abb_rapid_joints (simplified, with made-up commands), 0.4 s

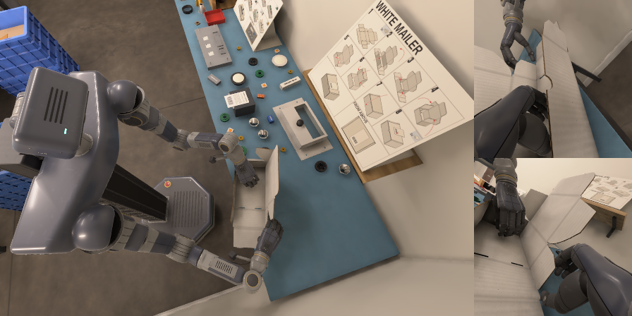R joints 21 33 3 62 72 -88 -79, 572 -183 838, 23 55 -80, 43 68 59, 36, tips 15 22 124, 21 72 125, 4 73 125, -12 73 122, -27 75 109. L joints 3 23 -22 96 27 -82 -57, 498 38 819, 30 12 -94, -27 96 4, 30, tips 15 -24 124, 20 -68 124, 4 -70 125, -12 -71 122, -27 -73 109. Torso joints 534. Base. Camera 459 -271 1824, -1 38 -93, 100 -3 -2
T_ROB_R: MoveAbsJ [21.1,32.8,2.8,62.0,71.5,-87.7,-79.5], v10, fine, tool0;
T_ROB_R: g_MoveTo 35.8;
T_ROB_R: Set_thumb [15.2,21.6,124.5];
T_ROB_R: Set_index [20.7,72.0,125.3];
T_ROB_R: Set_middle [3.8,72.6,125.1];
T_ROB_R: Set_ring [-12.2,73.3,121.6];
T_ROB_R: Set_little [-27.3,75.0,109.1];
T_ROB_L: MoveAbsJ [3.3,22.6,-21.8,96.1,27.0,-81.9,-56.8], v10, fine, tool0;
T_ROB_L: g_MoveTo 29.7;
T_ROB_L: Set_thumb [14.5,-24.1,124.1];
T_ROB_L: Set_index [20.0,-67.8,123.8];
T_ROB_L: Set_middle [4.2,-69.7,124.9];
T_ROB_L: Set_ring [-12.1,-70.8,121.7];
T_ROB_L: Set_little [-27.1,-72.8,109.1];
Set_torso [534.1];
Set_base [0.0,0.0,0.0];

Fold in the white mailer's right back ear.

T_ROB_R: MoveAbsJ [19.4,20.5,2.7,81.3,69.0,-84.9,-70.6], v200, fine, tool0;
T_ROB_R: g_MoveTo 35.7;
T_ROB_R: Set_thumb [15.3,21.3,124.5];
T_ROB_R: Set_index [21.6,72.2,125.2];
T_ROB_R: Set_middle [4.3,72.1,125.6];
T_ROB_R: Set_ring [-12.2,73.2,121.6];
T_ROB_R: Set_little [-27.3,74.9,109.5];
T_ROB_L: MoveAbsJ [3.4,22.4,-21.9,95.1,26.5,-81.9,-57.2], v20, fine, tool0;
T_ROB_L: g_MoveTo 31.1;
T_ROB_L: Set_thumb [14.7,-23.9,124.1];
T_ROB_L: Set_index [22.0,-71.0,125.8];
T_ROB_L: Set_little [-27.1,-72.9,109.1];
Set_torso [533.2];
